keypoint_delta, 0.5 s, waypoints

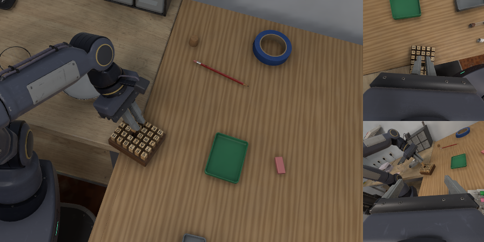R 55 754 86, -19 33 93, 91 42 3, 110. L -28 864 404, 40 89 -25, -52 0 -85, 11. Camera 983, 8 90 43, 100 -9 0

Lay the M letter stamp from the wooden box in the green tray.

R500500500500500500500500500 L619521453581467556552465556
